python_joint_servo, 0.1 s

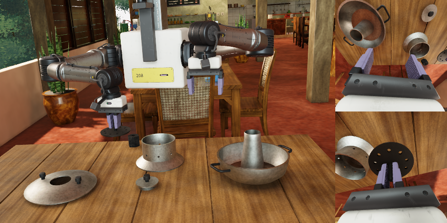R joints 91 18 -94 92 91 -86 73, 521 -12 152, 0 0 -100, 3 -100 0, 12. L joints 103 49 -90 83 97 -100 34, 583 344 293, 0 0 -100, 0 -100 0, 80. Torso joints 286. Base. Camera 1611 530 526, -92 -28 -27, -27 96 -7
right.servo_j([1.583, 0.306, -1.642, 1.612, 1.582, -1.503, 1.278])
right.gripper.move(0.012)
left.servo_j([1.795, 0.861, -1.575, 1.446, 1.700, -1.751, 0.598])
left.gripper.move(0.080)
torso.move(0.286)
base.move(0.000, 0.000, 0.000)

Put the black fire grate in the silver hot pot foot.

right.servo_j([1.594, 0.174, -1.636, 1.533, 1.596, -1.508, 1.328])
right.gripper.move(0.000)
left.servo_j([1.796, 0.880, -1.578, 1.420, 1.689, -1.756, 0.550])
